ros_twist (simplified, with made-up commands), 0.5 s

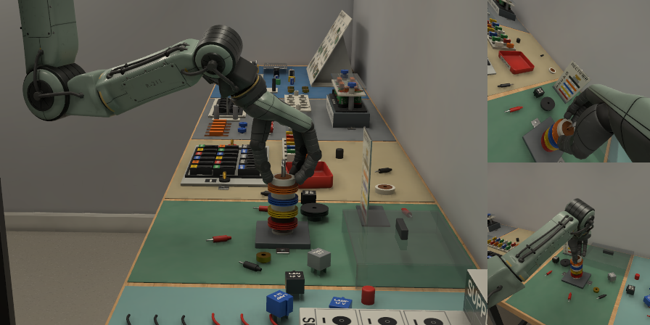R 496 -105 127, 1 1 -100, 97 26 1, 35, tips 19 30 148, 27 83 150, 5 84 150, -16 77 146. Camera 320 -1326 515, 8 95 -29, 100 -9 0

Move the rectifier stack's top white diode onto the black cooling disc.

twist: {linear: {x: 0.024, y: 0.025, z: 0.120}, angular: {x: 0.00, y: -0.01, z: -0.09}}
gripper: {position: 0.020}
thumb: {thumb_x: 0.001, thumb_y: 0.003, thumb_z: 0.000}
index: {index_x: 0.001, index_y: -0.003, index_z: 0.000}
middle: {middle_x: -0.001, middle_y: -0.002, middle_z: 0.000}
ring: {ring_x: 0.000, ring_y: 0.000, ring_z: 0.000}
